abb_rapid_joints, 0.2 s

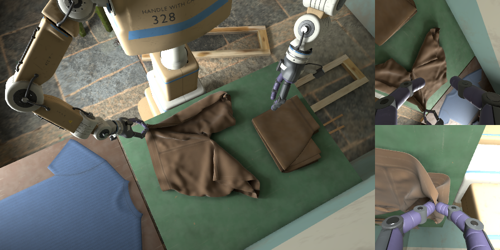R joints 48 61 -106 95 -20 13 -66, 236 -255 96, 0 64 -77, -100 0 0, 0, tips 0 -12 145, 0 4 146. L joints 110 34 -95 106 -67 4 -54, 463 138 444, 33 -33 -88, 69 -55 47, 37, tips 0 27 146, 0 -27 147. Torso joints 702. Base. Camera 635 -254 1159, -29 15 -94, 44 90 1
T_ROB_R: MoveAbsJ [47.7,61.0,-106.2,95.2,-19.9,13.2,-65.8], vmax, fine, tool0;
T_ROB_R: g_MoveTo 0.0;
T_ROB_R: Set_thumb [0.0,-11.5,145.1];
T_ROB_R: Set_index [0.0,4.4,145.7];
T_ROB_L: MoveAbsJ [109.6,33.8,-94.6,105.8,-66.7,3.5,-54.0], vmax, fine, tool0;
T_ROB_L: g_MoveTo 37.1;
T_ROB_L: Set_thumb [0.0,27.1,145.9];
T_ROB_L: Set_index [0.0,-26.6,146.6];
Set_torso [701.6];
Set_base [0.0,0.0,0.0];

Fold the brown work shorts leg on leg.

T_ROB_R: MoveAbsJ [49.7,63.7,-105.4,99.5,-22.2,12.0,-64.8], vmax, fine, tool0;
T_ROB_R: Set_thumb [0.0,12.5,131.8];
T_ROB_R: Set_index [0.0,-28.9,122.3];
T_ROB_L: MoveAbsJ [109.0,33.8,-93.1,105.6,-67.9,3.4,-54.2], vmax, fine, tool0;
T_ROB_L: g_MoveTo 37.3;
T_ROB_L: Set_thumb [0.0,26.9,145.8];
T_ROB_L: Set_index [0.0,-27.5,146.4];
Set_torso [682.9];
Set_base [0.1,0.0,0.0];
